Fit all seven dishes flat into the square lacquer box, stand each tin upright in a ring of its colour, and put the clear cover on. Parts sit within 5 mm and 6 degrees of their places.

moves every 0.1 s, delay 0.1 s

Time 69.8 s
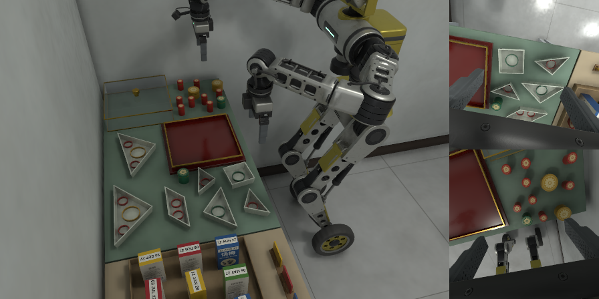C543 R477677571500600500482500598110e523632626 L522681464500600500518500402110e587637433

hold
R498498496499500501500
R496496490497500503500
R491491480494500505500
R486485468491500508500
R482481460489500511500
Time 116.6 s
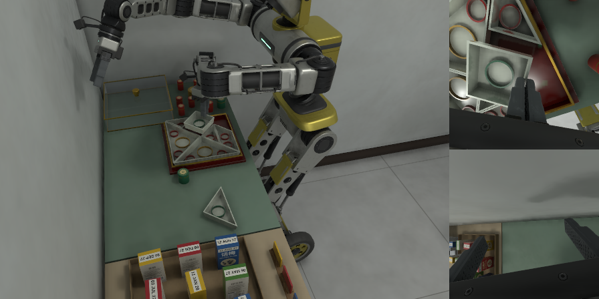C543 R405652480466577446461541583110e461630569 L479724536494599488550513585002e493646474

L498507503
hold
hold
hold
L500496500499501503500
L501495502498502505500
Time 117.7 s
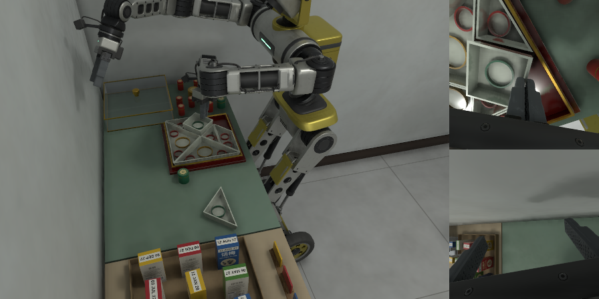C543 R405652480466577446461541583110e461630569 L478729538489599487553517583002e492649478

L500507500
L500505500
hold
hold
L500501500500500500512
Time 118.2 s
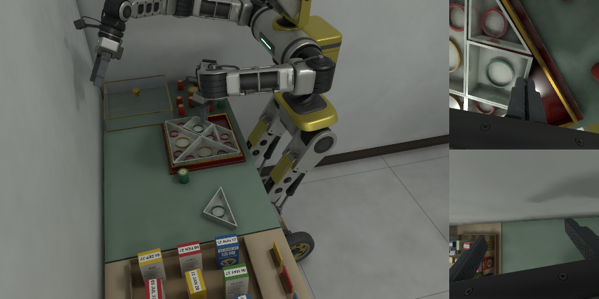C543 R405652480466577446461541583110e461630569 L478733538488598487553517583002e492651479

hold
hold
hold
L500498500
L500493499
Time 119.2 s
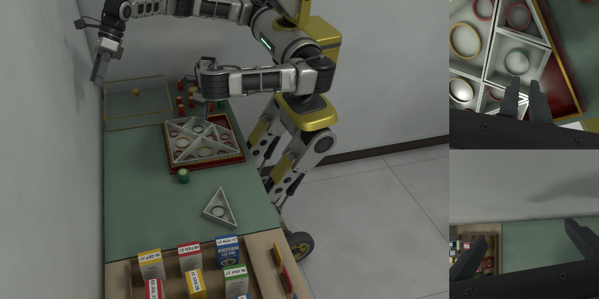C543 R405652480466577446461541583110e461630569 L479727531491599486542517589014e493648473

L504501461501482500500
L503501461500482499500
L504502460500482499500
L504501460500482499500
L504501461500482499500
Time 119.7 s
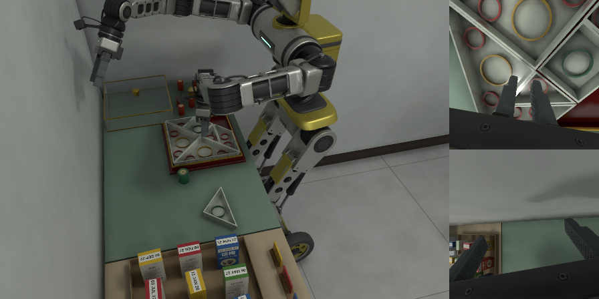C543 R405652480466577446461541583110e461629569 L481727507497599485506515599020e501646451

L503501461500481500500
L503501461500481500500
L504501461500482499500e521496475
L504501461500482499500
L503500462501482500500
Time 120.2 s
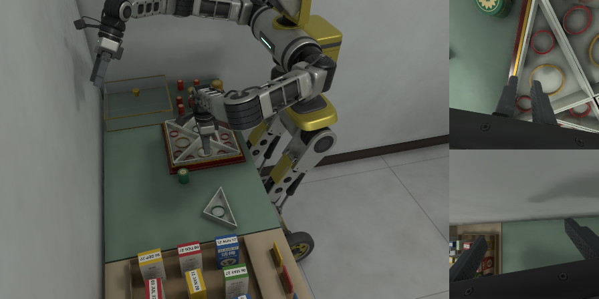C543 R405652480466577446461541583110e461630569 L483728485503599486471515595020e513645435

L504500462501482500500
L504501461500482500500
L503502461500482500500
L503501461500482500500
L503501462500482499500e522498487
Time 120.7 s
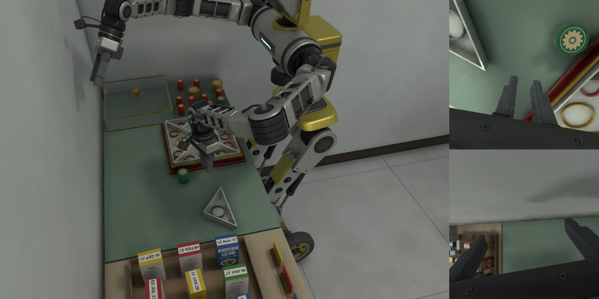C543 R405652480466577446461541583110e461629569 L484728466507599489443513581020e525645425

L503501462500482500500
L503501462500482500500
L504501462500482500500
L503501466500484500500
L502501472500487500500
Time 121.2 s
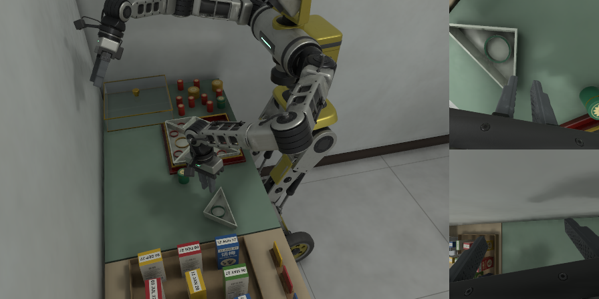C543 R405652480466577446461541583110e461629569 L486728445511599492419513557020e538645418

L501500481500491500500
L501500489500494500500
L501500494
hold
hold
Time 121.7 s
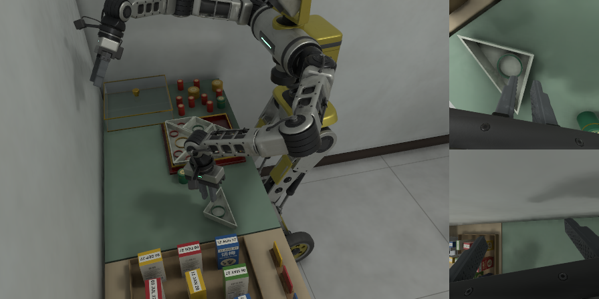C543 R405652480466577446461541583110e461629569 L487729437511599494412513546020e542646416

hold
L499507502
L499514502
L500517501e493503503
L500515500
L499509500
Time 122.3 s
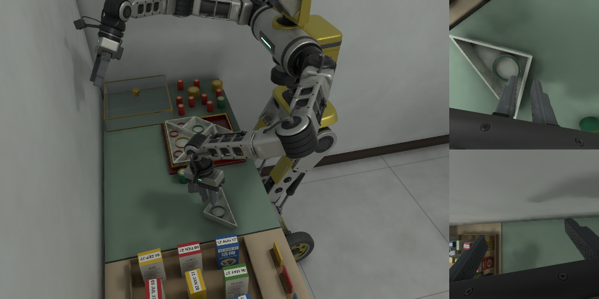C543 R405652480466577446461541583110e461629569 L487734438512599494412513546020e540648417

L500505500
hold
hold
L500500500500500500480
hold
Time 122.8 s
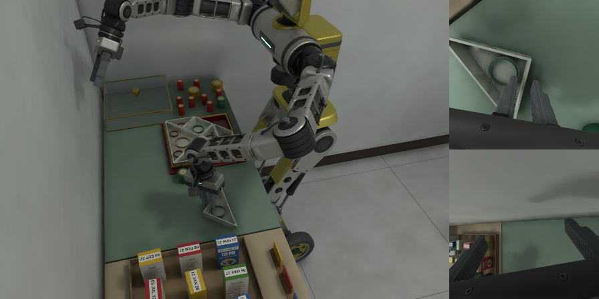C543 R405652480466577446461541583110e461629569 L486736438511599494412513547020e540648417

hold
hold
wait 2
L501492500
L502483500
L501473505500503500500
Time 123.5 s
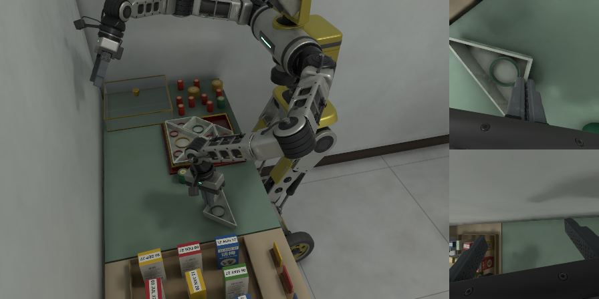C543 R405652480466577446461541583110e461629569 L487735438512599494412513547002e540648417

L502467512500508500500
L502471518500513500500
L503481523500516499500
L503490526500518499500
L503496527500518500500e490494504
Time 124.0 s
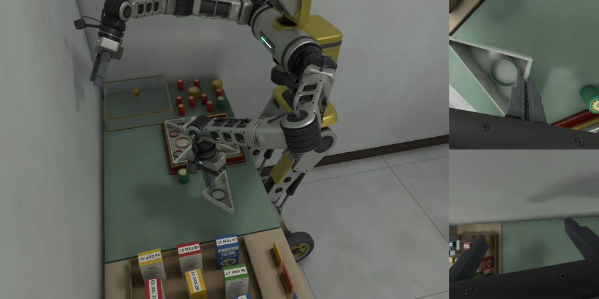C543 R406652480466577446461541583110e461629569 L488721445510599492422513561002e542643417

L504499527500518500500
L503500527500518500500
L503500527500518500500
L504500526500518499500
L503500526500518499500
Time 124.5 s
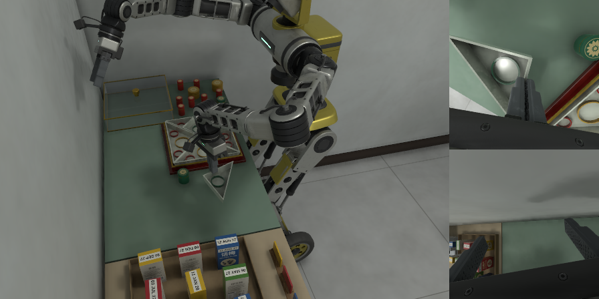C543 R405652480466577446461541583110e461629569 L490720460507599489448513584002e535641419

L503500527500518500500
L503500527500518500500
L504500527501518500500e482497512
L504500527501518500500
L503500526500518500500
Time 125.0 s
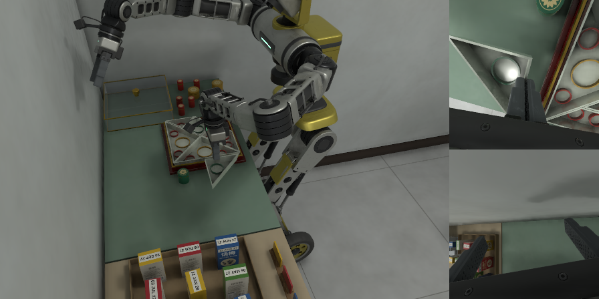C543 R405652480466577446461540583110e461629569 L492720475503599487480513597002e526641425

L503500527500518500500
L503500527500518500500
L503500527500518500500
L503500527500518500500
L503500527500518500500
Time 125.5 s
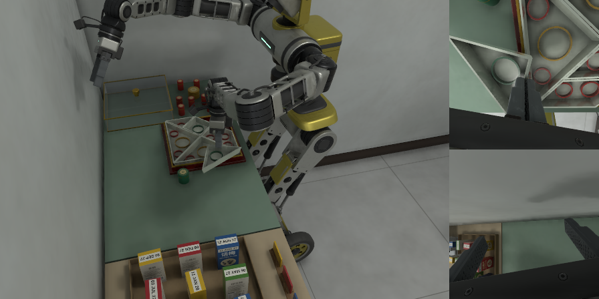C543 R405652480466577446461541583110e461629569 L494720490498599487515513598002e515640433

L503499527500518500500
L503499527501518500500
L504500527501517500500
L504500527500517500500e484499522
L503500527500518500500e484496526
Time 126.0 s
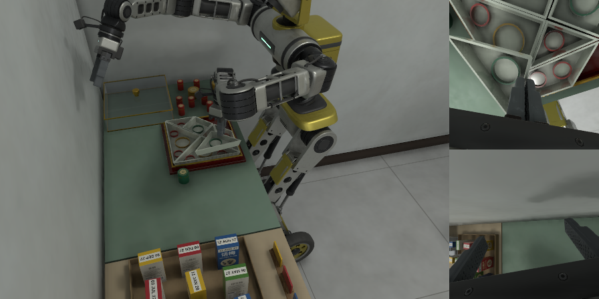C543 R405652480466577446461540583110e461629569 L496720505494599489548513587002e506641444

L503500527500518500500e486500523
L503500527500518500500e487502523
L504500527500518500500e488501524
L504499527500518500500
L503500527500518500500
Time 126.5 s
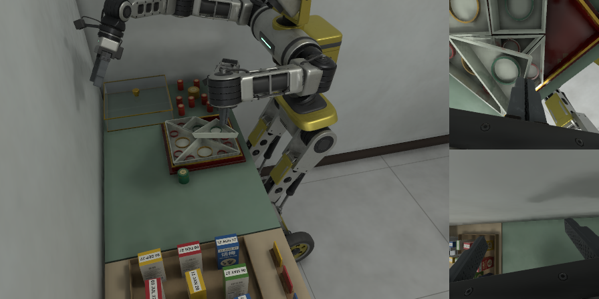C543 R405652480466577446461541583110e461629569 L498720520490599491575513565002e498641457

L503500527500518500500
L504500527501518500500
L503501527501517500500
L503505524500516500500
L503508520500513500500
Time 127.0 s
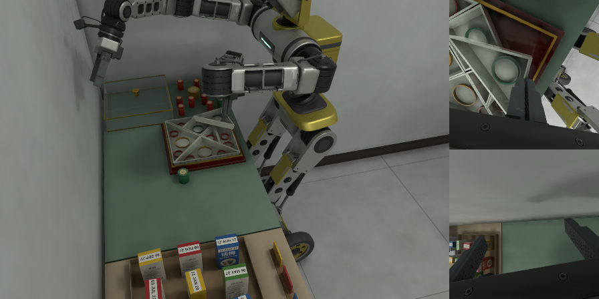C543 R405652480466577446461541583110e461629569 L500721535488599495592513536002e494642471

L502510512500508500500
L500510505500504500500
L500506502
hold
L500500500
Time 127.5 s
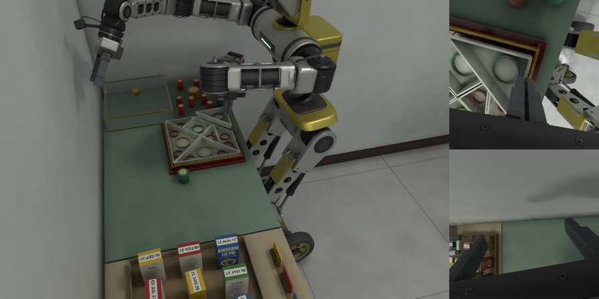C543 R405652480466577446461541583110e461629569 L500725541488599497597513523002e492645477

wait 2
L499499499501499501500
L497499499502499501500
L497504499
L499510499
L500513500
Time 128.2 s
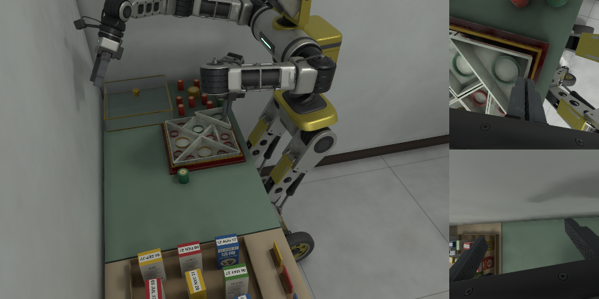C543 R405652480466577446461541583110e461629569 L500726541487599498596513524002e492646476

L500513500
L500511500
L500508500
L500504500
L500502499
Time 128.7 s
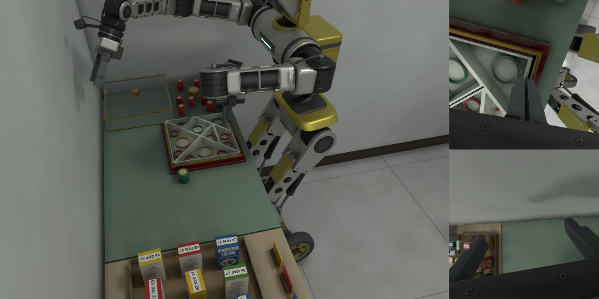C543 R405652480466577446461541583110e461629569 L500732541487599498596513524002e492649477

L500502499
hold
hold
L500500500
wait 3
L500500500500500500512
hold
hold
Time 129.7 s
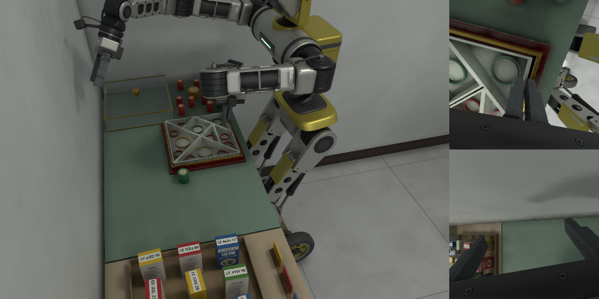C543 R405652480466577446461541583110e461629569 L500732541487599498596513524014e492649477

hold
L500498500
L499494501
L496490505502498500528
L490488515505496499500
L482489526508494498500
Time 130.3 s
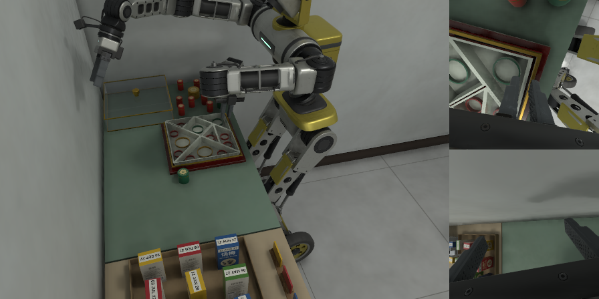C543 R405652480466577446461541583110e461629569 L499730542487599499596513525029e492648477

L476493536510493497500
L474496539511492497500
L477498535510493499500
L482499528508494500500
L488500518506496500500
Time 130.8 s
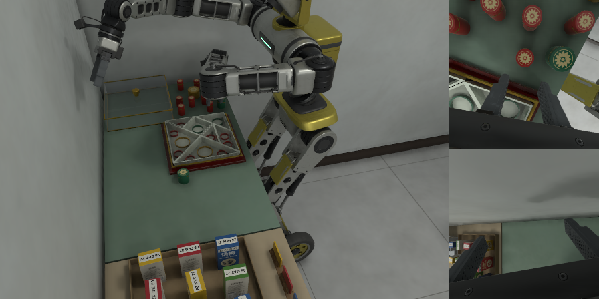C543 R405652480466577446461541583110e461629569 L487726560490598515592503539042e492653482

L493500510504498500500
L497500504
hold
hold
L500507500
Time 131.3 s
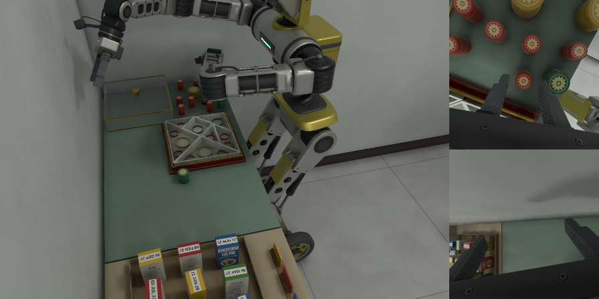C543 R405652480466577446461541583110e461629569 L483726565490597520590500543042e492655484

L500514500500500499500
L500516500
L500515500
L500509500
L500505500
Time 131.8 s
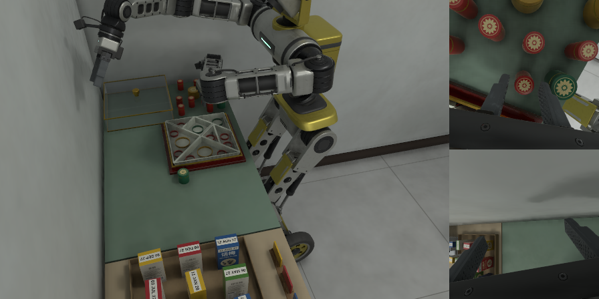C543 R405652480466577446461541583110e461629569 L483732565491597521591500542042e492659485

hold
hold
L500499500500500500460
L500500500500500500460
L500500500500500500474
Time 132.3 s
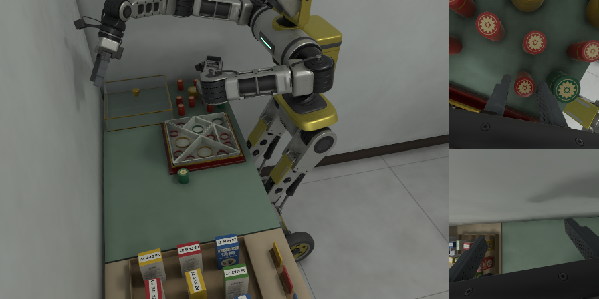C543 R405652480466577446461541583110e461629569 L483734565491597521591500543026e492659485

hold
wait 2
L500494500
L500486498
L503478492
L506473484
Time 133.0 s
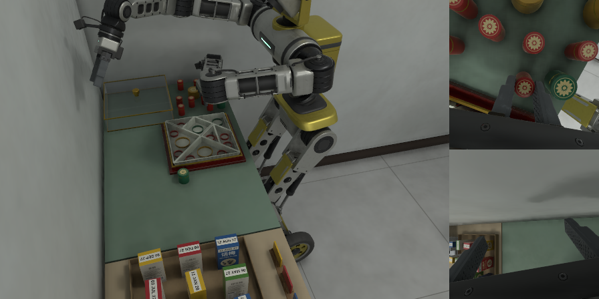C543 R405652480466577446461541583110e461629569 L483731565491597521591500542025e492658484

L509475472
L512481462e505481463
L515489456e509485458
L516495454
L516498453
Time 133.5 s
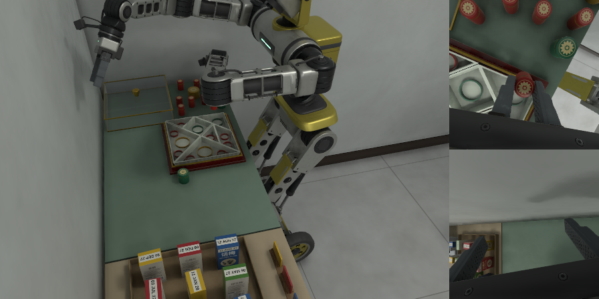C543 R405652480466577446461541583110e461629569 L490719546490597521591500543025e496648461

L515500453
L514502456
L514506460
L511511470
L507516482
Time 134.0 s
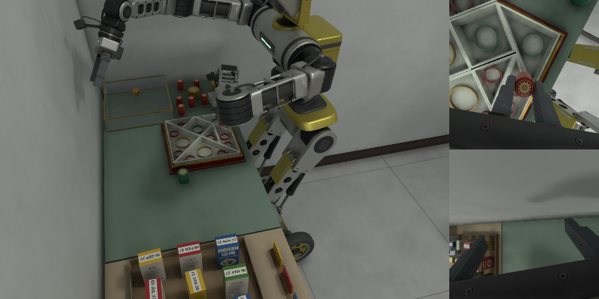C543 R405652480466577446461541583110e461629569 L497720524490597521591500543025e506647443

L503516492
L500512497
L499506499
hold
hold
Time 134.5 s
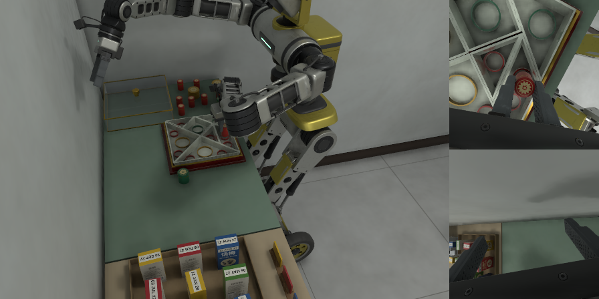C543 R405652480466577446461541583110e461629569 L499726518491597521591500542025e509651439

L500503500
L500506500499500501500
L500508500
L500507500
L500504500
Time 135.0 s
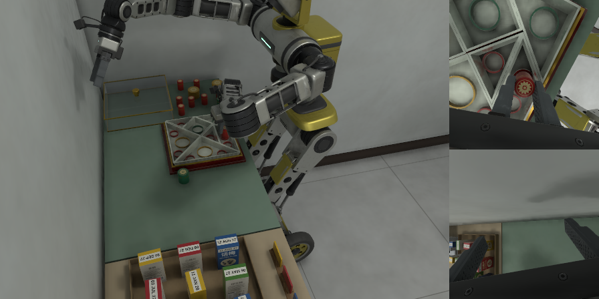C543 R405652480466577446461541583110e461629569 L499729518490598520591501543025e509652439

L500502500500500500512
hold
hold
hold
L500499500
L499493499500499500500
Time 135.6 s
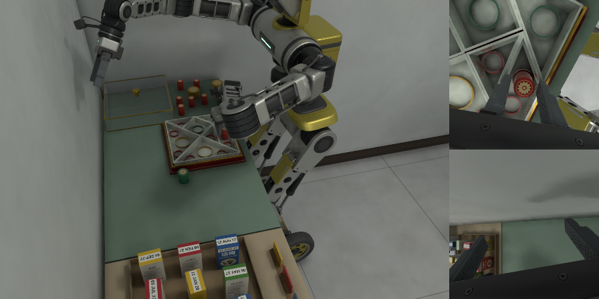C543 R405652480466577446461541583110e461629569 L499730518490598520590501543037e509653440

L498486497500498500500
L493480489499494499500
L486478480498488498517
L481483473497485498500
L479491470497483498500
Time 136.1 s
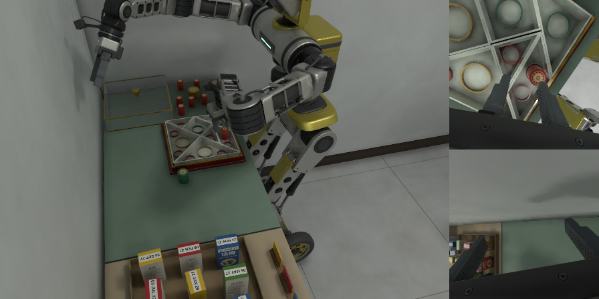C543 R405652480466577446461541583110e461629569 L494721512489598516584500554053e512647436

L479497470497482498500
L479500470497482498500
L480500469497482497500
L480500469497482497500
L480500470498482497500
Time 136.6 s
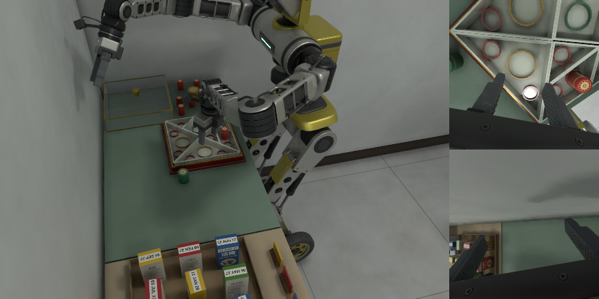C543 R405652480466577446461541583110e461629569 L481719494490599507558500581054e519644429

L480500470498482497500e504496498
L480500470498483497500
L480500470498483497500
L480501470499482496500
L480503471499482496500
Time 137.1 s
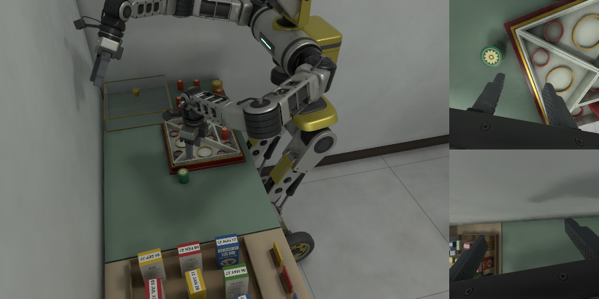C543 R405652480466577446461541583110e461630569 L471719479495600501531500595054e521643428

L482508475499485497500
L486513480499488498500
L492514487499492499500
L496512494
L499507498
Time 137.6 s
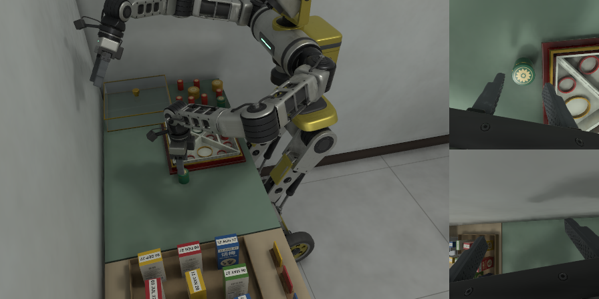C543 R405652480466577446461541583110e461630569 L464726468500600500508500600054e520647428

L500502500500500500500
hold
hold
L499507500
L499515500
L500517500e496505503
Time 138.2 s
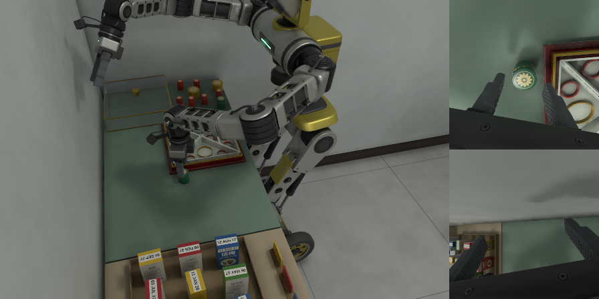C543 R405652480466577446461541583110e461630569 L464729468500600500508500600054e519649429

L500514500
L500509500
L500505500
L500502500
hold
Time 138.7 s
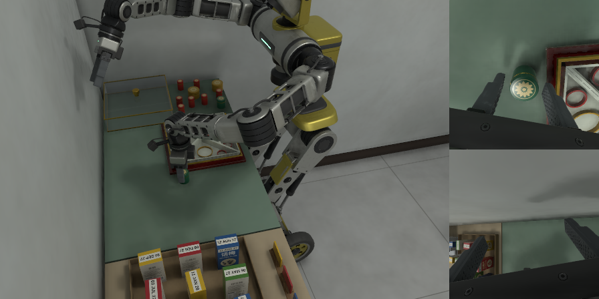C543 R405652480466577446461541583110e461629569 L463734468500600500508500600054e518651430

L500500500500500500460
L500500500500500500460
L500500500500500500460
hold
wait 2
L500493501
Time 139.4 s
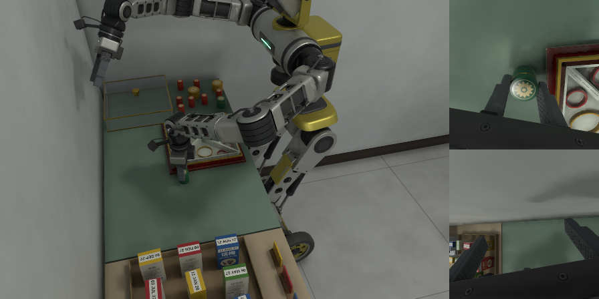C543 R405652480466577446461541583110e461629569 L464734468500600500508500600036e518651430

L500485502
L501475508
L503469518
L505472531
L505480541e484487515
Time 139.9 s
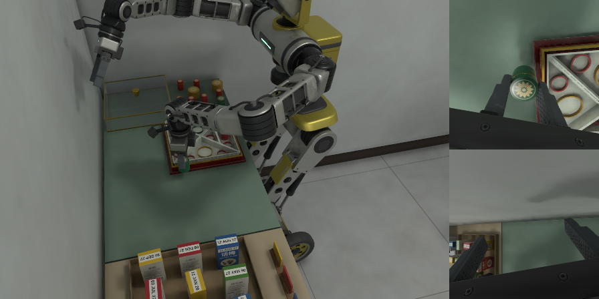C543 R405652480466577446461541583110e461629569 L464722473499600500508500600036e518646430

L506489547
L507495550
L507499550
L507500551
L508500551e477499533
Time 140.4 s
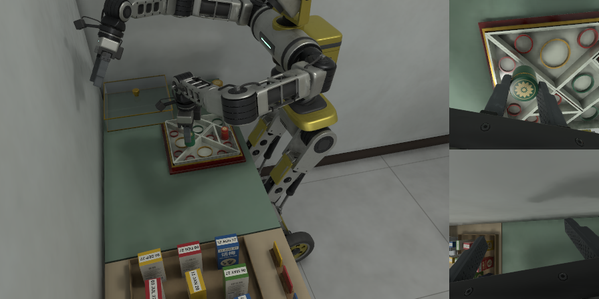C543 R405652480466577446461540583110e461629569 L469718503500600499508501600036e505643444

L507500550e479499534
L506503548e481503535
L506507545e484507533
L505513533e488509528
L503518520
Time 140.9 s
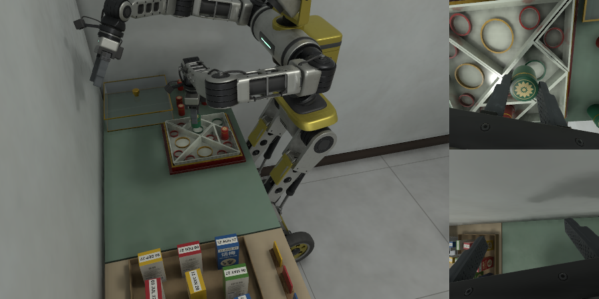C543 R405652480466577446461541583110e461629569 L472720526500600500508500600036e497644460

L501517509
L500512503
L500506500
L500502499
hold
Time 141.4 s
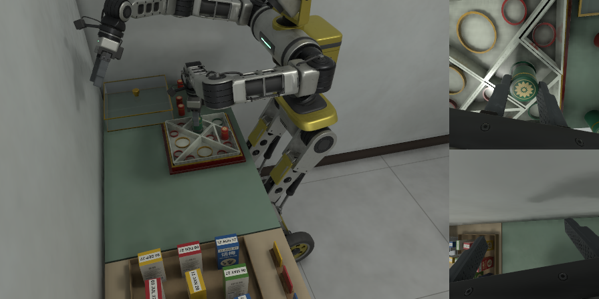C543 R405652480466577446461541583110e461629569 L473727530500600500508500600036e495649465

hold
L500502500
L500505499
L500507499
L500506499
L500504500
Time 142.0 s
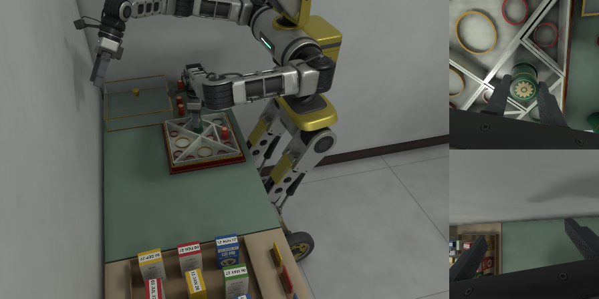C543 R405652480466577446461541583110e461629569 L473729529500600500508500600036e495650465

L500502500500500501512
L500501500
L500501500500500500500
hold
R501499499 L500499500
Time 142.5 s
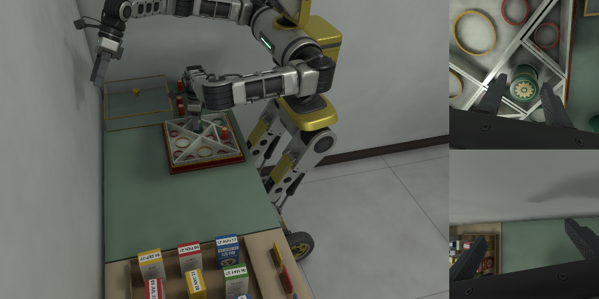C543 R405652480466577446461541583110e461629569 L473730529499600500508500600048e495651465

R505494497499498501500 L499493499
R510488494498497503500 L497485496500499500500
R518477489496494505500 L494472492500497500500
R526468483494491507500 L492463488500496500500
R530462481492490508500 L491462487500496500500e506477488
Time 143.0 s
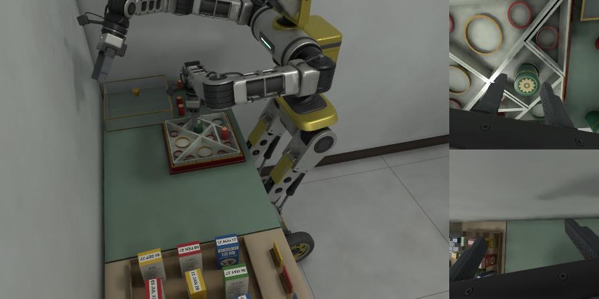C543 R410647478465574442455542579110e461628571 L471723528499600500506500600048e495647463

R532461480492489507500 L492466488500497499500e505480492
R532459480491489507500 L494476492500498499500e504487494
R532460479491489506500 L497486495
R529465482491490505500 L498494498500499500500
R524471485492492504500 L499498499
